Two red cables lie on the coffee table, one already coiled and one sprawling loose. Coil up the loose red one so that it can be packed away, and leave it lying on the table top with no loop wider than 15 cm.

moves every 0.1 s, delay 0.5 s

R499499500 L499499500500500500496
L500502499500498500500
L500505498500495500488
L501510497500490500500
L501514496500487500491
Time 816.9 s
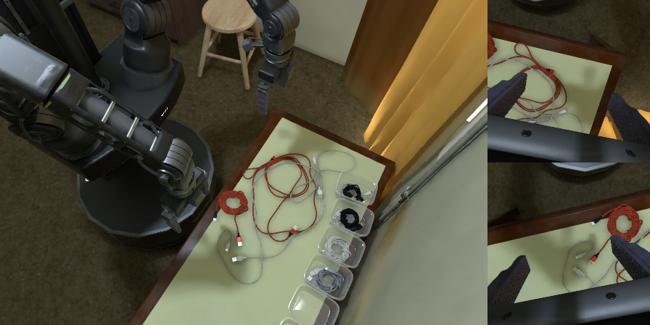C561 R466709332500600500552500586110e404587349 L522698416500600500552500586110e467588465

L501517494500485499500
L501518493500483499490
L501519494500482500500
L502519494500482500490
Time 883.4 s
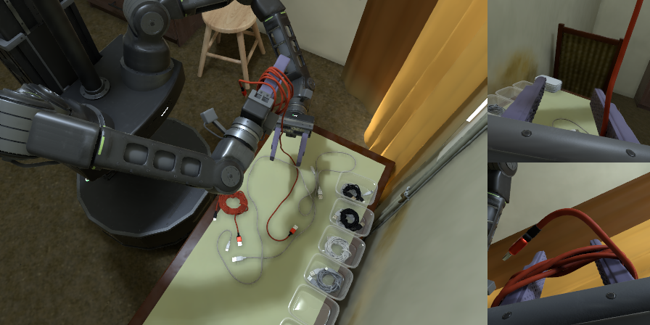C561 R521634384545486588510403480059e415604326 L529705365475500403403499525062e504656486

hold
L493499507
L487499515
L488497525
L493496531
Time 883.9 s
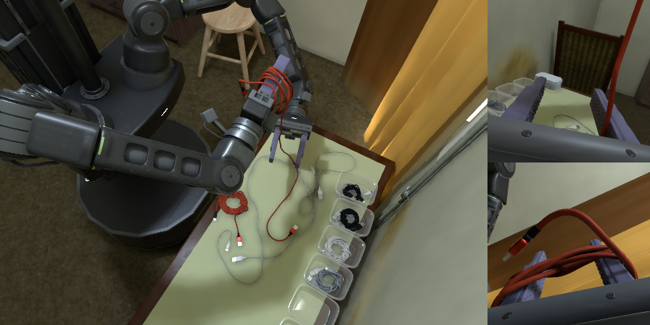C561 R521634384545486588509403480059e415604326 L528706365475500403403499525062e504656486

L498496528
L500496521
L500498512
hold
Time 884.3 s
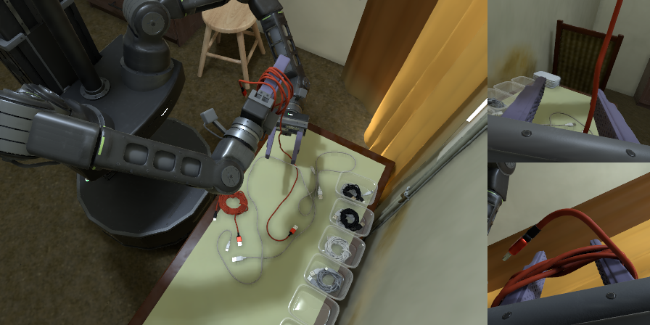C561 R521634384545486588509403480059e415604326 L525705371476500403403499524062e502653491

hold
hold
L499499500500500499460
L499499500500500499460
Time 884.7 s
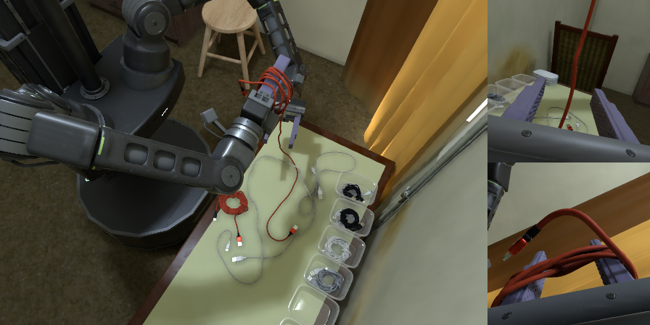C561 R521634384545486588509403480059e415604326 L525704381475500403403499525062e499650496

L500499500500500500460
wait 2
L499499499500500500460
L499499499500500500460
L499499500500500500465
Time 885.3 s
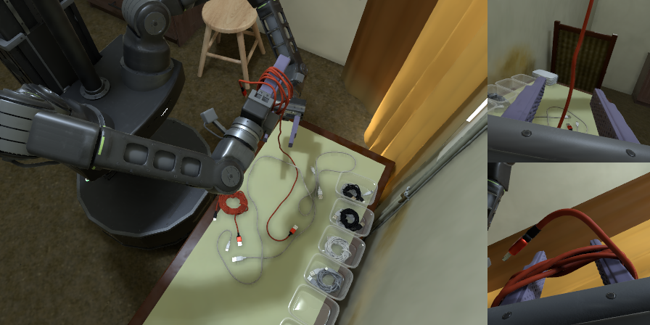C561 R521634384545486588509403480059e415604326 L525704381475500403403500525062e499650496

hold
hold
hold
hold
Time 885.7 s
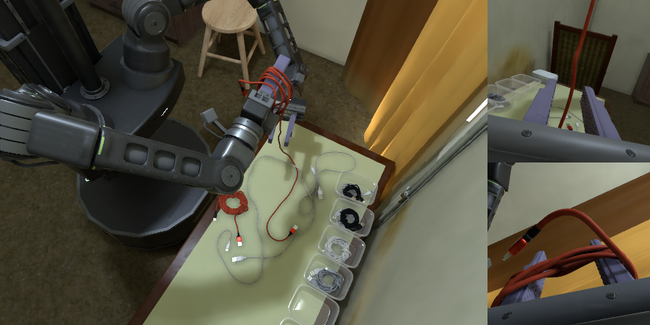C561 R521634384545486588509403480059e415604326 L525704381475500403403500525026e499650496

hold
hold
R500499500500502500500 L499491500500496494500
R501499499500505500500 L498481501500493487500
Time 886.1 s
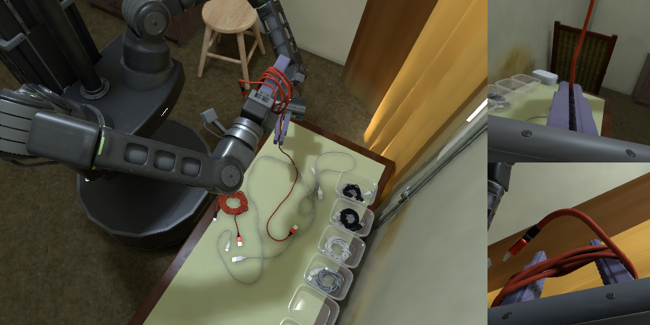C561 R521634384545486588509403480059e415604326 L525704381475500403403500525004e499650496

R501498498500509499500 L497471502499490480500
R503499497500512499500 L498463501499487475500
R504499497500515500500 L498457502499485471500e466487535
R504499497500516500500 L497454503499484469500
R504500497500515500500 L496453505499484468500
R504500497500514501500 L494451507499486467500
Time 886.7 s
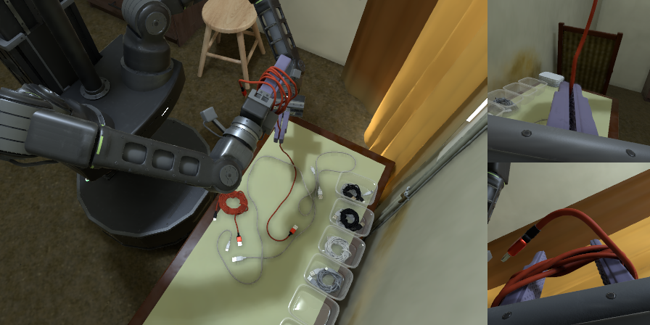C561 R522634384550486586508403479059e413603327 L525699381483503402402513517004e494644502

R502499498499510501500 L490447515501492467500
R500499499499507500500 L486444521504497467500
R500500498 L485443518505500469500
L487442512504502473500
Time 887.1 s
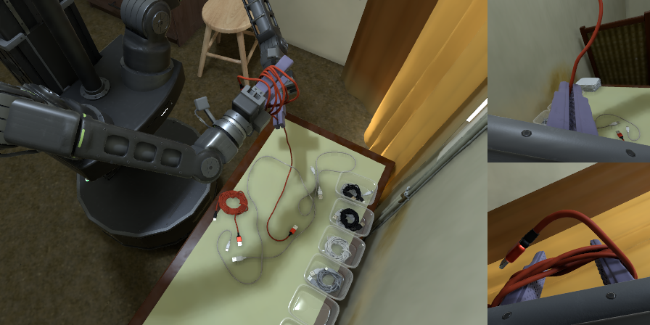C561 R524634382567485572503403478059e406598329 L524680382508504400416554496004e478642518

R499499499 L492439503503504478500
L497437495502505482500
L501440489501506485500
L505445484500507489500
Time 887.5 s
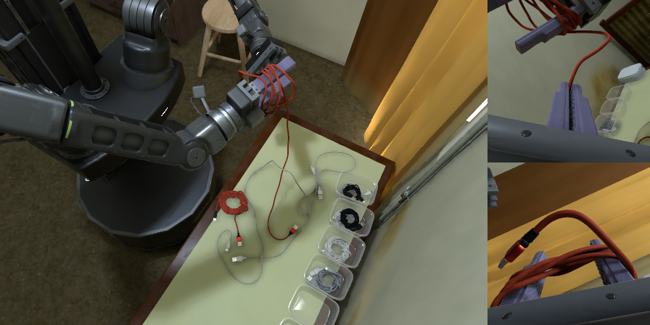C561 R525634382577486563500402478059e404596330 L519657389520501402454588492004e460636526

L511456475500507494500
L516469467501507499500
L515483463503505503500
L510494462505503507500
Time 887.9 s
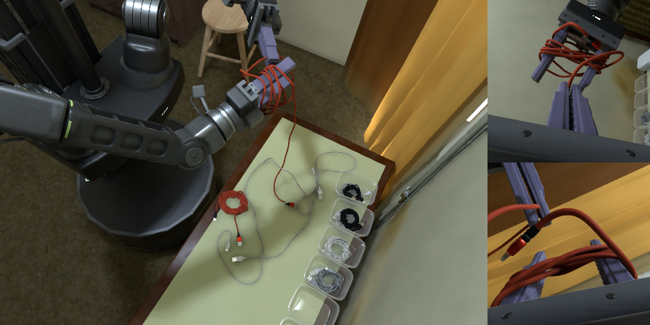C561 R525634381577486562500402478059e404596330 L517631390515501401483599499004e455620521

R497498501500496500500 L501501463506500514500e508472462
R496499502500492500500 L495505467507499521500e500472464
R495499503500487500500 L497508477507501527500
R494500504500483500500 L503508487505504531500
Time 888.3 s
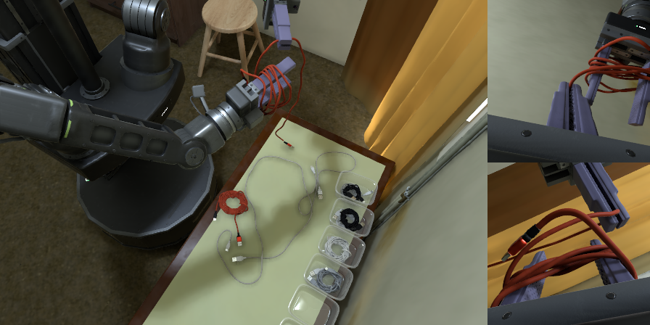C561 R525634381577486562500402478059e404596330 L523615378504503400490599502004e466609507

R493500505500481500500 L507508494504506533500
R492500505500482499500 L509508497504507534500
R493500505500486499500 L509508499504506531500
R494500504500490499500 L508507499503505526517
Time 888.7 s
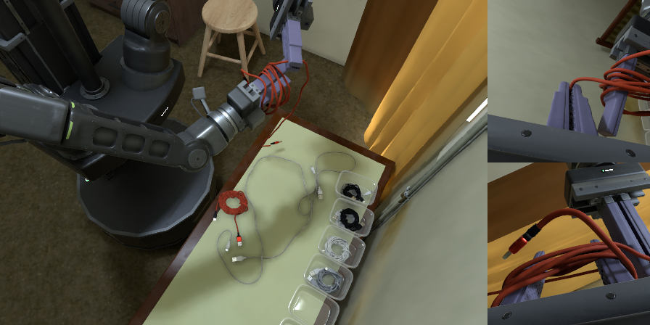C561 R525634382572486568502402478059e406598329 L523616362499513401466593513004e468598491

R495499504499494499500 L505503499502502515500
hold
hold
L501500500
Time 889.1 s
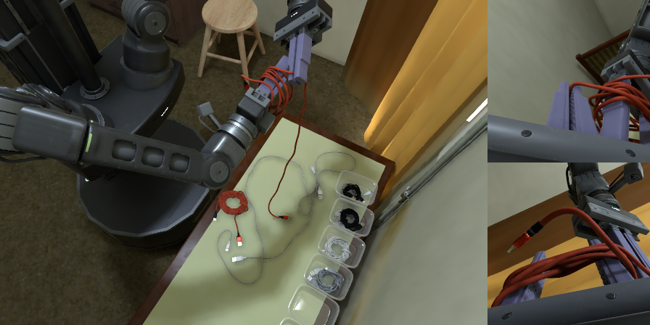C561 R522634383551486585508403479059e414604326 L527620360482516403427565524004e480602484

hold
L499501500500500501500
L500503499500500506500
L502507499499499512500
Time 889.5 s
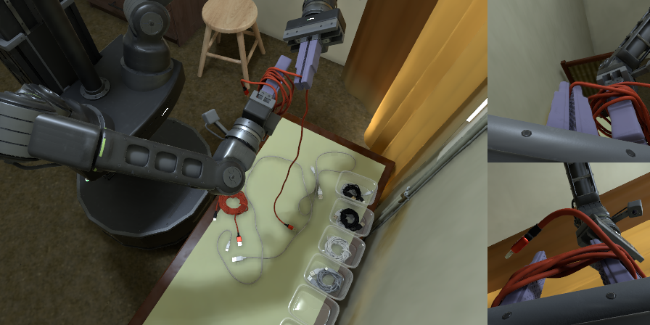C561 R521634384545486588510403480059e415605326 L528622360476514404418549528009e483604483

L503513499499499519500
L505517499500498524500
L506521498500498527500
L506527498500498526500
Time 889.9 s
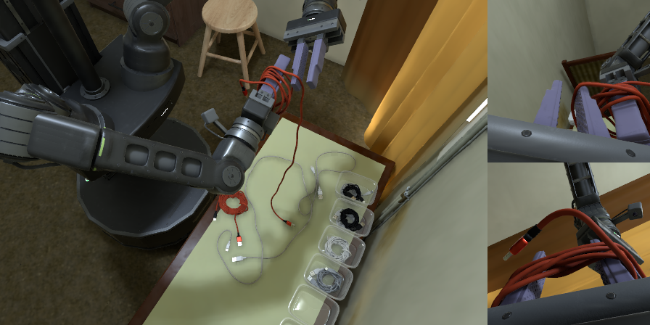C561 R521634384545486588509402480059e415605326 L529622360476514404417548528021e484605483

L503540498500499516500e517527505
L499552500500499506500
L498556505
L497557509500500500540
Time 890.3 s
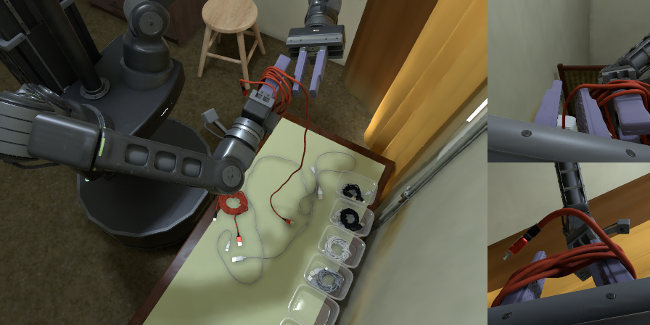C561 R522634384545486588510403480059e415605326 L531629359475506403406520526021e489611483

L496558512500500500540
L495558514500500500540
L495557516500500500540
L496555516501500500537
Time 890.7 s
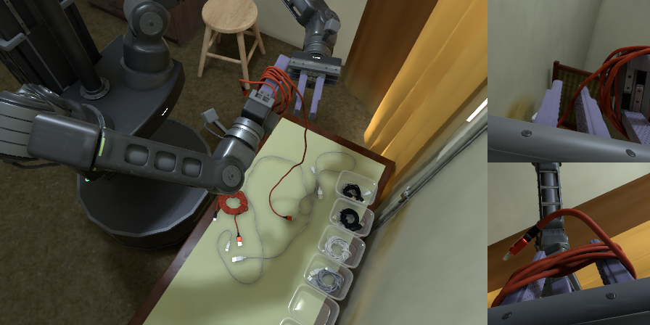C561 R521634384545486588509402480059e415605326 L532648359476500403403500524021e496623486

L496551515
L496545512e504531504
L497536509e503525502
L498524507
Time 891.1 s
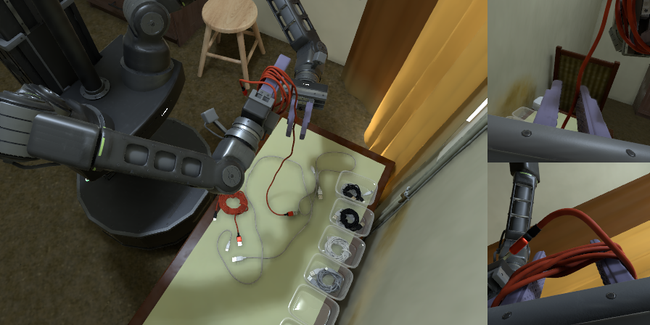C561 R521634384545486588509402480059e415605326 L531674364476499403403500524030e500637489

L498511503
L499503501
hold
hold
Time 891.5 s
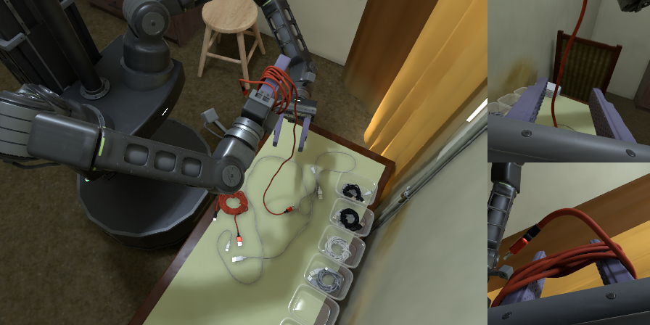C561 R521634384545486588509402480059e415605326 L529696370476500403403499524063e502649491

hold
L501499491500500500488
L504499483500500500478
L504499480
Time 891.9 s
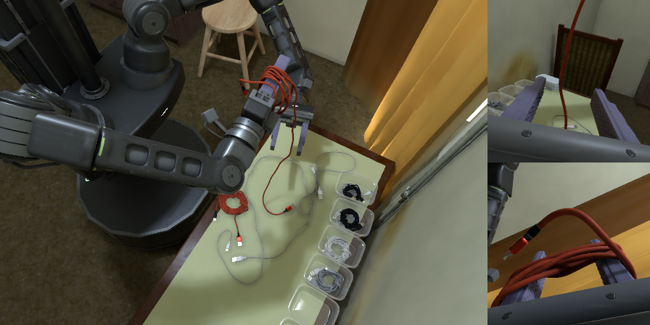C561 R521634384545486588509402480059e415605326 L529701372476500403403499524063e502651491

L504499483
L502499490
hold
L499499499
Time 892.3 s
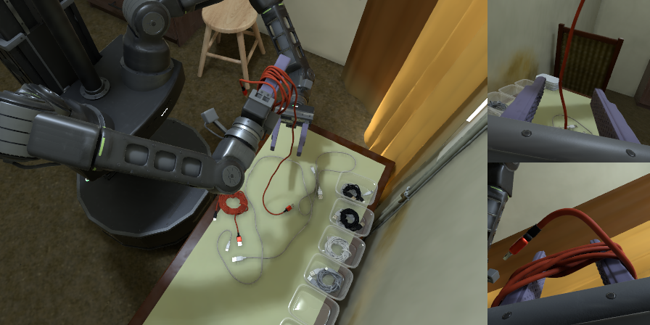C561 R521634384545486588509402480059e415605326 L530701369476500403403499524063e503652488

L499499500500500499460
hold
hold
hold
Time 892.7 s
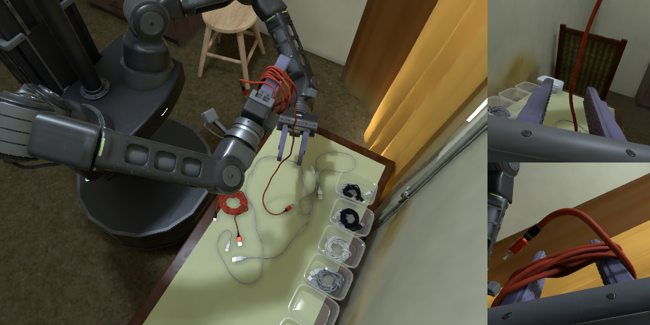C561 R521634384545486588509402480059e415605326 L531701363476500403403499524041e505653485

hold
hold
hold
hold
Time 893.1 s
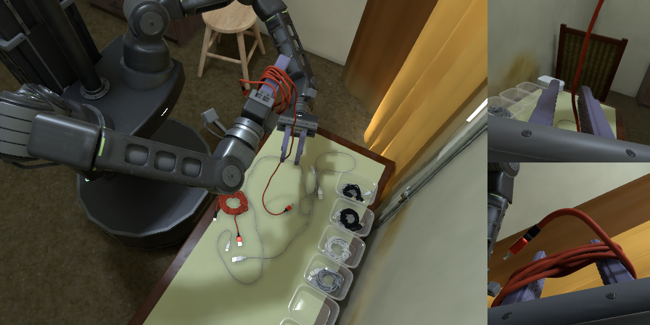C561 R521634384545486588509402480059e415605326 L531701363476500403403500524018e505653485

hold
hold
hold
hold
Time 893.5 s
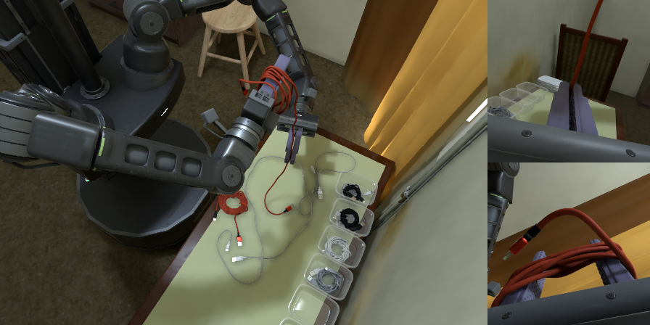C561 R521634384545486588509402480059e415605326 L531701363476500403403500524004e505653485

hold
R499499499500502500500 L497491504500497494500
R501499499500505500500 L495483510499493487500
R502499499500509500500 L493474516499490481500
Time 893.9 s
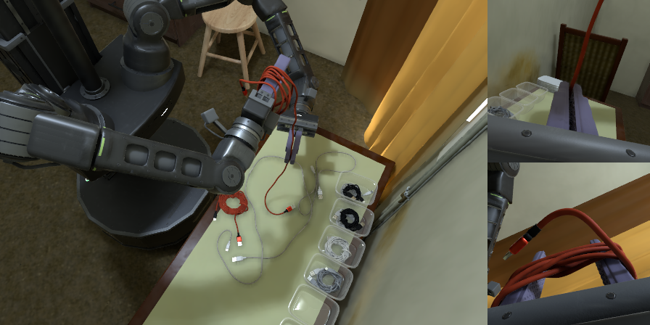C561 R521634384545486588509402480059e415605326 L531701363476500403403500524004e505653485

R503499498500513500500 L491467520499487476500
R503499497500515500500 L489462523499485471500e462489551
R504499497500516500500 L488459525499485468500e456502552
R504499497500515500500 L487457526499485468500
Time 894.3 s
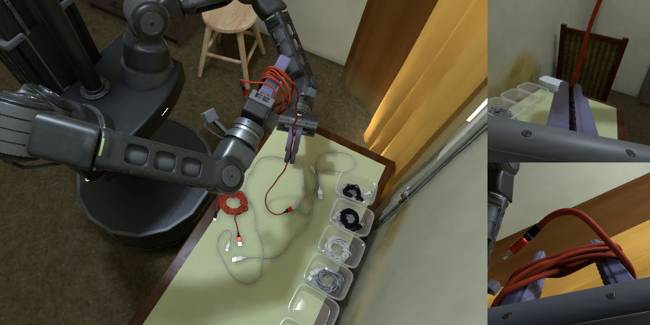C561 R522634384547486587509403480059e414604326 L531698365479502402402506521004e502650490

R503500497500513500500 L487454526499487468500
R502500497500510500500 L486449527501492467500
R501499498500507500500 L484446526504497467500
R500499498500504500500 L484444520505500469500
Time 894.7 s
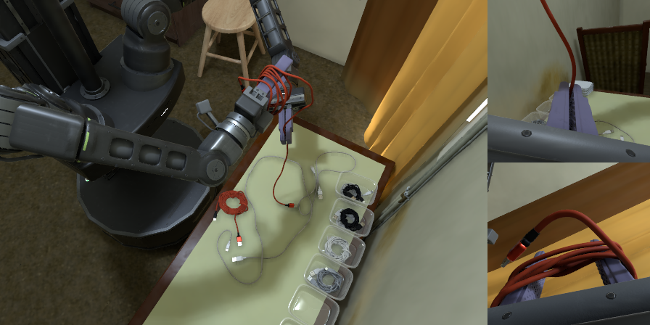C561 R524634383563486576505403478059e407599328 L527684374501505400410544501004e486645511

L487442512504502473500
L492439502502504478500
L497437495501505482500
L501440489501506486500
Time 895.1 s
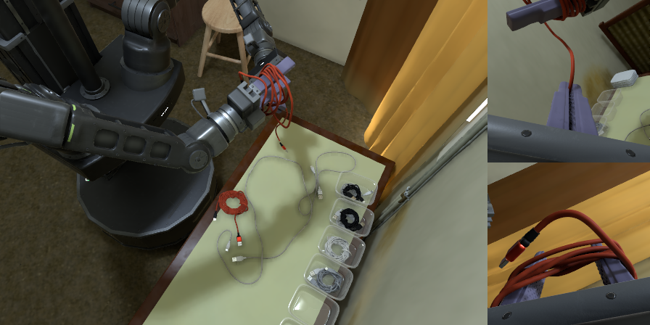C561 R525634382576486564501403478059e404596330 L521663386519501402443582490004e465643526

L505445483501506489500
L512455475500507494500
L516468468501507499500
L515483463503505503500
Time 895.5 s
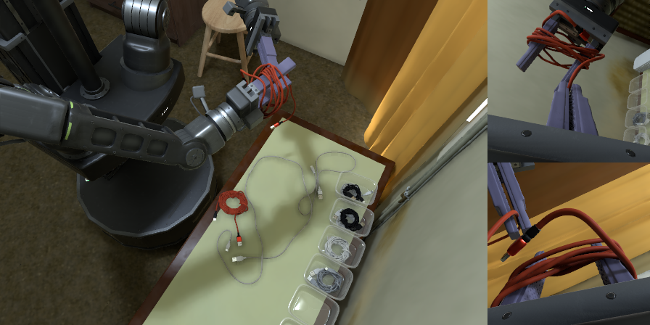C561 R525634381577486562500403478059e404596330 L517638390516501401478597497004e456627524

R498500500 L510493462505503507500
R496500501500496500500 L502499464506500515500
R495501502499492500500 L496504468506499522500
R493503505499487499500 L498505477506501527500
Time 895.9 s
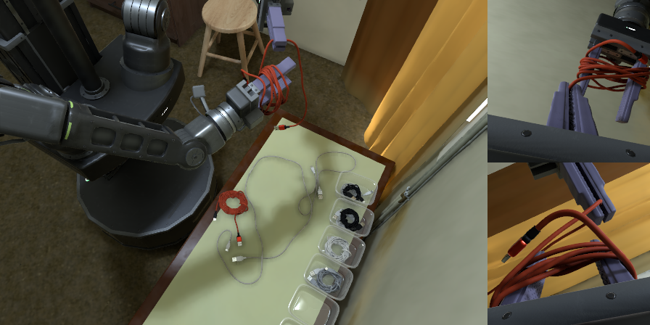C561 R525634381577486562500403477059e404596330 L521617381506502400491600501004e465614512

R491503508499482499500 L504505485505503531500
R490503510499480499500 L508505491504504533500
R490503510499481499500 L510506495503506534500
R490503511498484499500 L511506496503505532500
